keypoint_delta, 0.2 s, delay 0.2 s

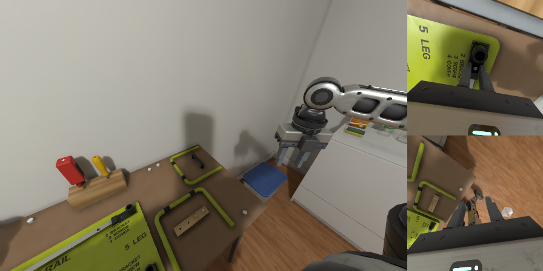R 258 296 299, 0 100 0, 99 0 -10, 46. L -615 525 20, 0 100 -1, -62 1 79, 18. Base. Head -26 34. Camera 561, 0 55 83, 100 0 0

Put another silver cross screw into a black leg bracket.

R500500500500500500500500500 L507471504497501502505501497 B500500500
